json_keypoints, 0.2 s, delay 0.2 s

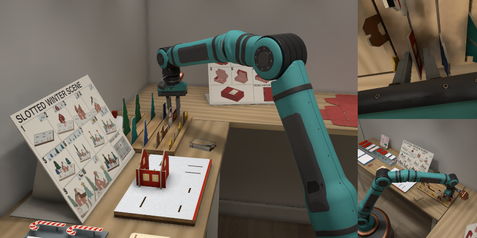R 777 -423 47, -7 -2 -100, 97 24 -8, 22. Base. Camera 104 933 548, 41 -85 -33, -90 -43 0
{"arm": {"points": [785.3, -420.6, 166.2, 756.2, -427.7, 48.1, 796.9, -417.6, 45.0]}, "base": [0.0, 0.0, 0.000]}

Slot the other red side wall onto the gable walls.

{"arm": {"points": [785.3, -420.8, 165.6, 764.7, -425.8, 46.8, 788.4, -419.9, 45.0]}, "base": [-0.1, 0.1, 0.000]}
